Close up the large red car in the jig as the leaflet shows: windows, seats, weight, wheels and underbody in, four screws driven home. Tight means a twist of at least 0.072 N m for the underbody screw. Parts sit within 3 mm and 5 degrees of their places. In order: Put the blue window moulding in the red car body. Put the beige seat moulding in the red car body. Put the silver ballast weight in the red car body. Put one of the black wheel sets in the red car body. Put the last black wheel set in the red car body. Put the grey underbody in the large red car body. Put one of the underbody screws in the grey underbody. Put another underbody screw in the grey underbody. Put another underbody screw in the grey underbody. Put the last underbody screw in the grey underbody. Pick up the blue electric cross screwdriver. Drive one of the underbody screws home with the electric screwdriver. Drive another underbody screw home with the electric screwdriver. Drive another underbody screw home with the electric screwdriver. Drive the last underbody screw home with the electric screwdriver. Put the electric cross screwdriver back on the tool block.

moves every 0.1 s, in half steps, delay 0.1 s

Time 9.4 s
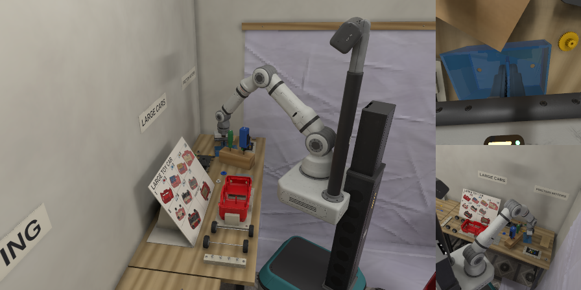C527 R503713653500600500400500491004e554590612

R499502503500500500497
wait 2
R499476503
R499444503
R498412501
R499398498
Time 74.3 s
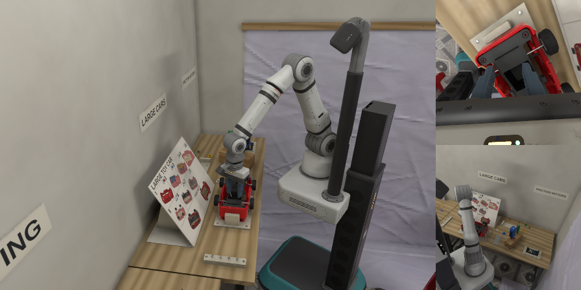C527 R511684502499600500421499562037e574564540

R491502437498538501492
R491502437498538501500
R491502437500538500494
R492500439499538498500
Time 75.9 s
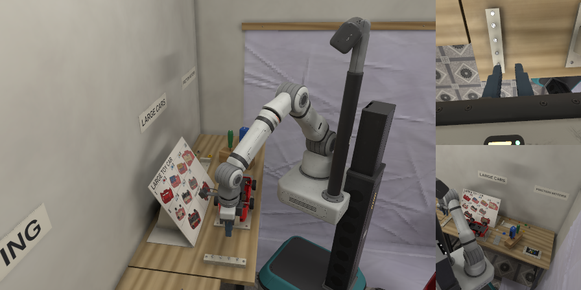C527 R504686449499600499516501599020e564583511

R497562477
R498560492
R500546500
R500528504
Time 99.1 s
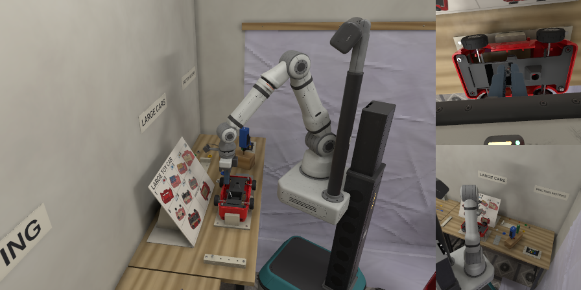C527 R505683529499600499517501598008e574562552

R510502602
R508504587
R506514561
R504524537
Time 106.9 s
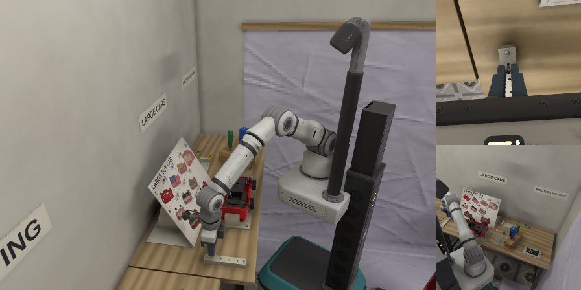C527 R489704446500600499518501598008e551601504

R516408530
R531418554
R545440575
R554470591
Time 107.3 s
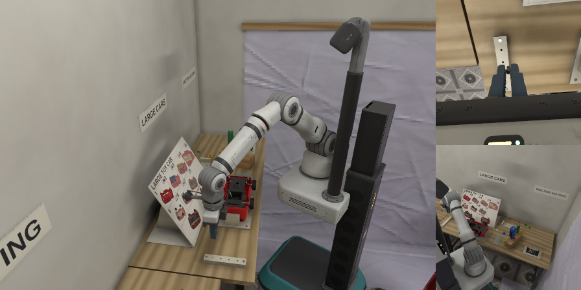C527 R492687451499600499517501598008e557589510

R557488597
R560498597
R561500599
R561502599
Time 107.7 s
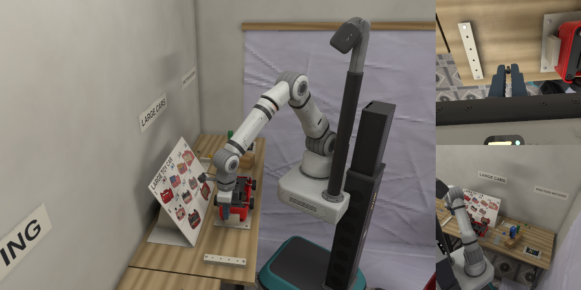C527 R504682470499600499518501598008e566574523

R560502597
R553502589
R547502579
R532512555
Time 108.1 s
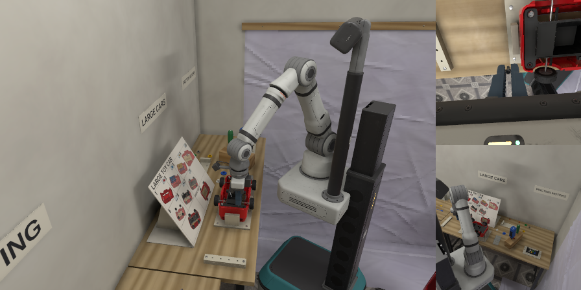C527 R516683489499600499518501598008e576565534

R519524531
R508528514
R501522506
R500512504
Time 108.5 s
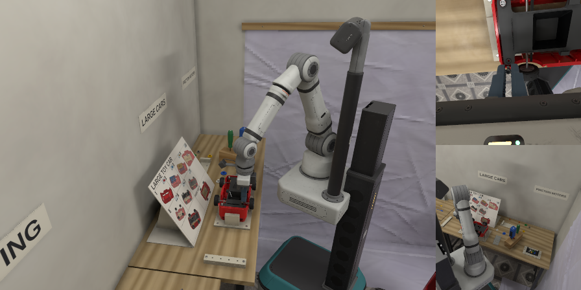C527 R521686497499600499518501598008e578563537

hold
hold
hold
R498508501
R498516501
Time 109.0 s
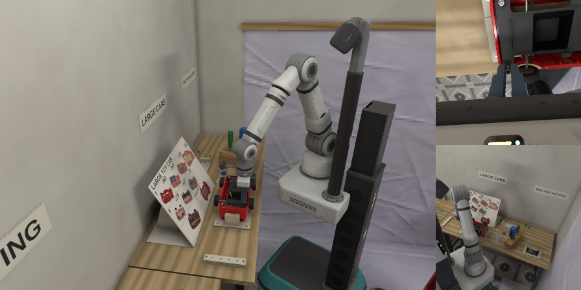C527 R521688497499600499518501598008e577563536

R499520503
R499518503
R499518503
R501516502
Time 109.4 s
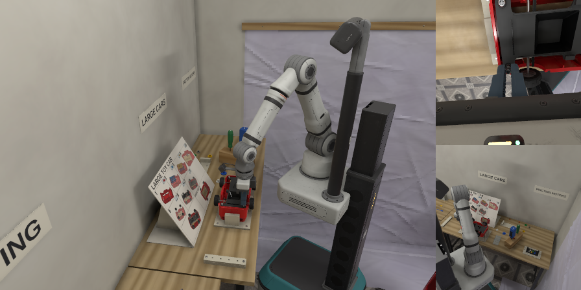C527 R521691497499600499518501598008e575565535

R501510502
hold
R499502503
hold
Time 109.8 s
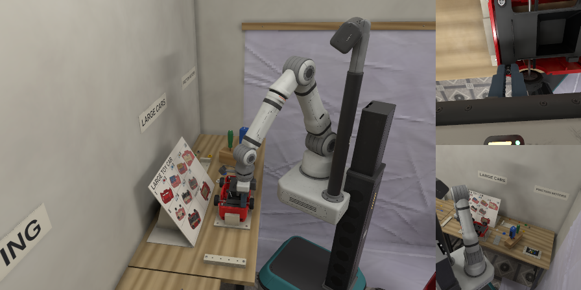C527 R521693497499600499518501598008e574565534

R499502503500500500507
hold
hold
hold
R499496503
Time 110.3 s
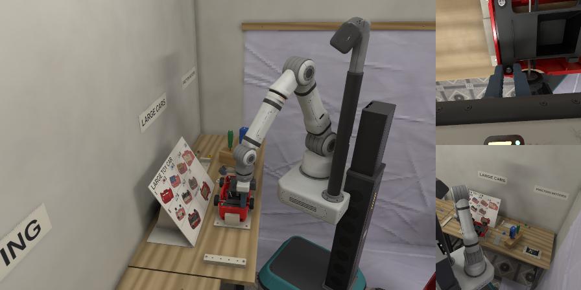C527 R520693497499600500518500598015e574565534

R499472503
R500442504
R501420506
R501416515498500501540
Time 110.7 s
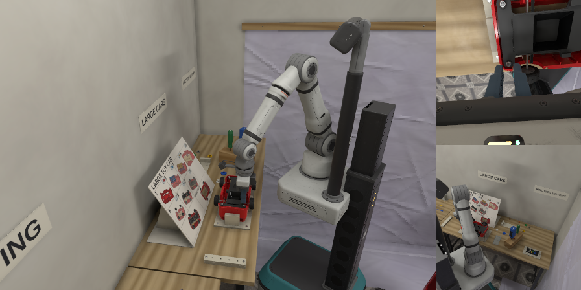C527 R521685497499600500518501598015e577563536

R502434546500504500540
R505456581499506498540
R508472603499508498540
R508478612500510500540
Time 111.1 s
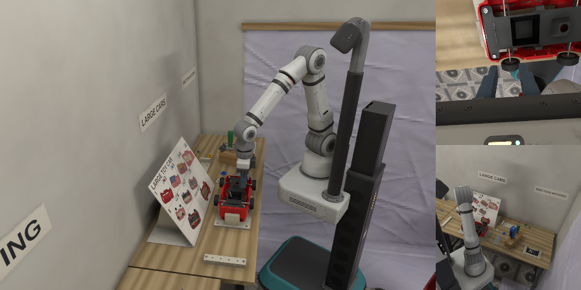C527 R521672508500600499520501598036e586558545

R507480614502510499533
R507480614502510499500
R505478613502510499500
R505476613501508502500
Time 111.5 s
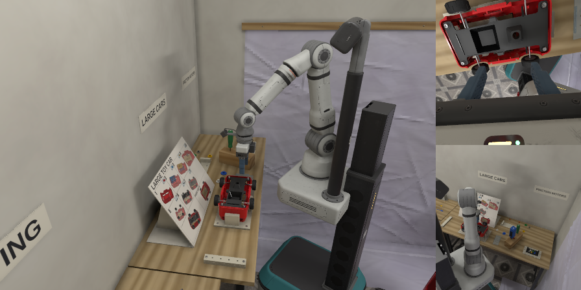C527 R523667530500600499528501596072e595555555

R505474613501508502500
R503474614502510499500
R502474613502510499500
R502474613502510499500
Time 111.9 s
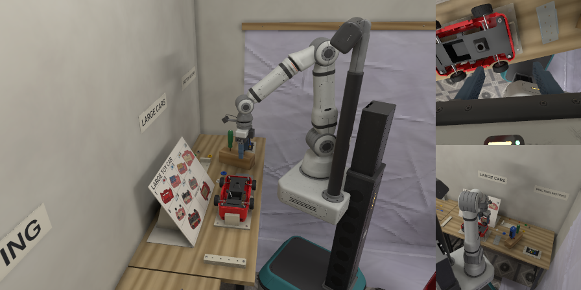C527 R524661553499600499534501594074e603553561

R502474613502510499500
R503474614502510499500
R503476614502510499500
R506478615503510501500
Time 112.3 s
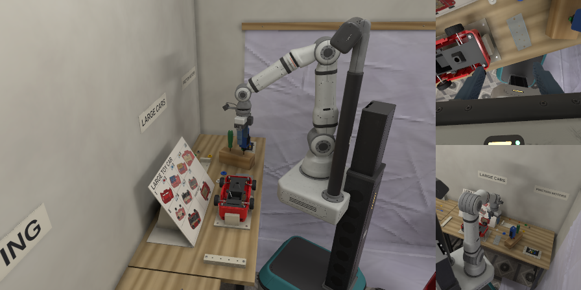C527 R525656575499600499540501591074e606553563

R507484617503510501500
R508490616502510499500
R513500616500508500500
R515508612500508500500
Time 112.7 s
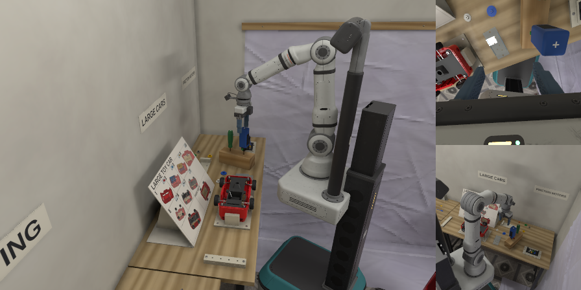C527 R526652598499600500547501588074e605553566

R515516594502506499500
R510518572502504499500
R506516540
R503508519
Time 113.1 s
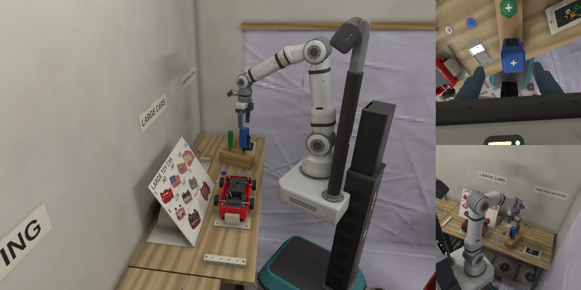C527 R529654615499600499550501587074e600554571

hold
hold
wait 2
R499504503
hold
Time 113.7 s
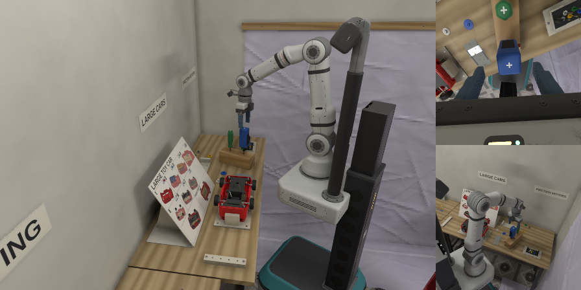C527 R529655616499600500550500587074e600554572

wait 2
R502536504
R502570504
R500592504
R499592503
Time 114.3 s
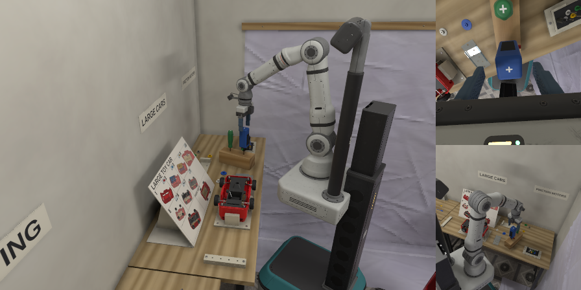C527 R530663616499600500550500587074e595555575

R501576502
R501556502
R501530502
hold
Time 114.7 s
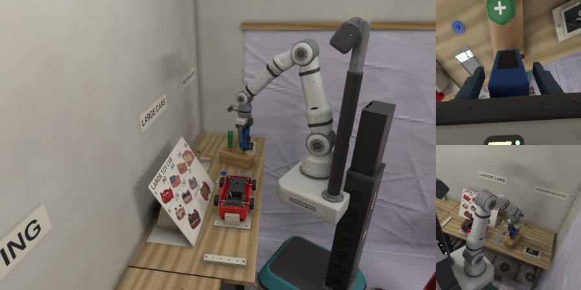C527 R530676616499600500550500587074e589557579

hold
R500502504500500500460
R500504504500500500460
R499504503500500500460
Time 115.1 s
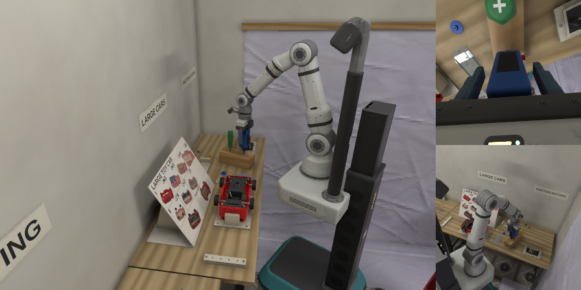C527 R530678616499600500550500587071e589557579

R499502503500500500460
R499502503500500500460
R500502504500500500460
R500502504500500500490
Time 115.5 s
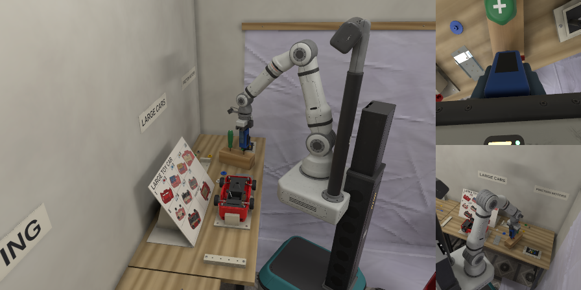C527 R530678616499600500550500587042e589557579

R500502504500500500490
R499502503500500500490
hold
hold
hold
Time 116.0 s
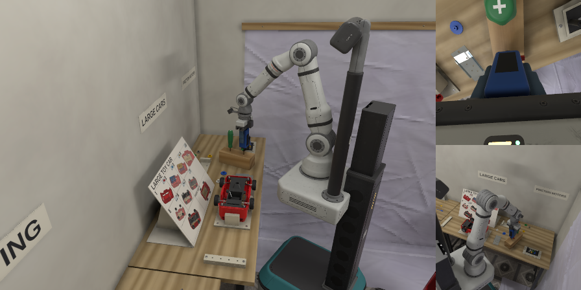C527 R530678616499600500550500587042e589557579

hold
R500480504
R500454504
R500424504
R501406502
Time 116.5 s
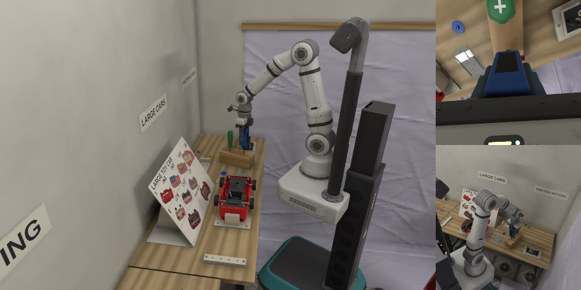C527 R530672616500600500550500587042e593556576

R498394496
R493398488
R483426457
R472458427
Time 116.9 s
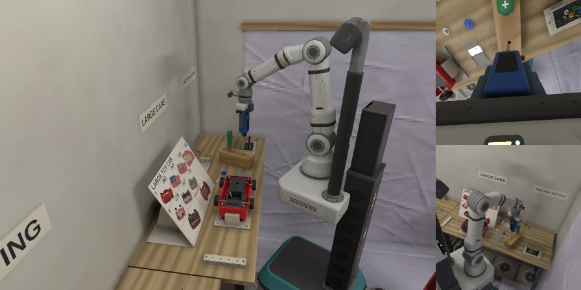C527 R529653614499600501550500587042e601554571

R466484404
R463496399
R463502397
R463504397497500499500
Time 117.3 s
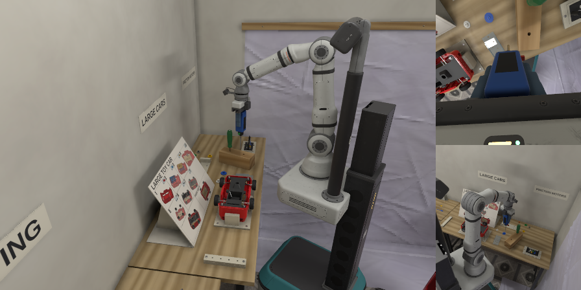C527 R523647596499600501550500587042e604553566

R463504397
R463504397
R463502397
R463502399
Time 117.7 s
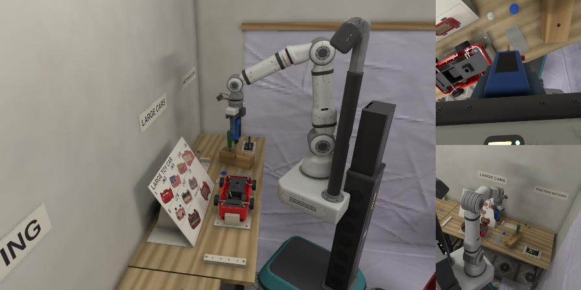C527 R515647575500600500550500587042e602553564

R469504410
R474506427497500499500
R483514452
R488524474
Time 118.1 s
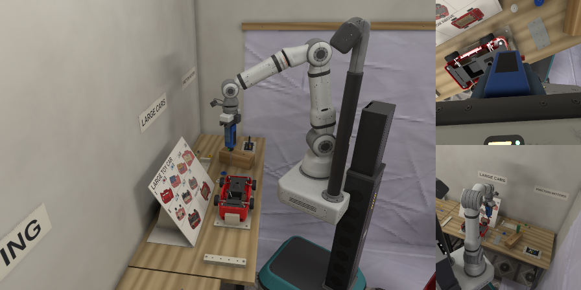C527 R509647554500600499550500587042e595554561

R494526489
R499520498
R501512502
R500504504
